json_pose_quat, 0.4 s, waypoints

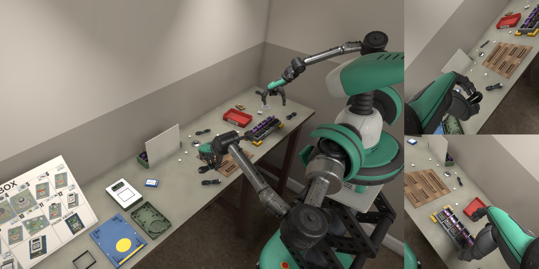R 473 -158 195, -17 3 -98, 93 34 -15, 82, tips 15 -3 124, 24 91 125, 6 97 125, -10 40 66, -22 39 60. L 387 399 202, -1 2 -100, -95 32 2, 27, tips 15 -25 124, 23 -67 125, 6 -67 125, -10 -43 56, -22 -42 51. Base. Camera -127 985 964, 55 -56 -62, -72 -70 0
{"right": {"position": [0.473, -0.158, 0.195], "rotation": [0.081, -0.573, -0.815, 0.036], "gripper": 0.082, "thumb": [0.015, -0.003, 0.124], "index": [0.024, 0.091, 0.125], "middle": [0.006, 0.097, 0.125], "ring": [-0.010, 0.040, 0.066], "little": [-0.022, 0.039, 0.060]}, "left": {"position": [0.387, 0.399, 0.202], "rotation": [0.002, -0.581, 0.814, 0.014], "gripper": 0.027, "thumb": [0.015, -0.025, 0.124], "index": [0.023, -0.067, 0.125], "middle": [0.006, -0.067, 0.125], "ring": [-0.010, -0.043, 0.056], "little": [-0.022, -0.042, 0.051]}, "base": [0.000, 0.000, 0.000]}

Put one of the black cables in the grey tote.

{"right": {"position": [0.482, -0.159, 0.211], "rotation": [0.303, -0.707, -0.636, 0.061], "gripper": 0.044, "thumb": [0.015, 0.019, 0.124], "index": [0.024, 0.071, 0.125], "middle": [0.006, 0.078, 0.125], "little": [-0.021, 0.039, 0.060]}, "left": {"position": [0.402, 0.291, 0.200], "rotation": [0.025, -0.357, 0.931, 0.079], "gripper": 0.012, "thumb": [0.016, -0.041, 0.120], "index": [0.023, -0.060, 0.123], "middle": [0.006, -0.059, 0.122], "ring": [-0.010, -0.042, 0.056], "little": [-0.022, -0.042, 0.050]}}
